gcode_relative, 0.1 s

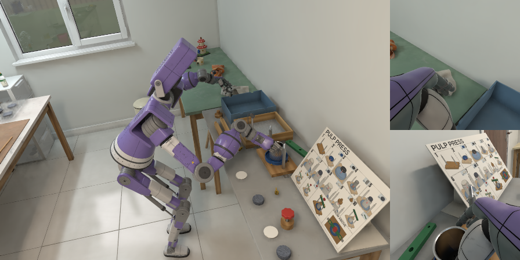R 657 -132 105, 60 37 -71, 53 -85 0, 54, tips 15 -1 124, 15 94 125, 6 43 73, -10 41 66. L 455 519 142, 60 -22 -77, -34 -94 0, 96, tips 15 12 123, 21 -106 124, 4 -106 125, -13 -107 122. Base. Camera 396 -1320 998, -10 84 -54, 99 4 -12

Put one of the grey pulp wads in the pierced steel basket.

T1 G91 G1 X-1.5 Y-0.7 Z3.3 A0.0 B0.0 C0.0 S53.6
T1 M100 (middle) 0.0 -0.1 1.1
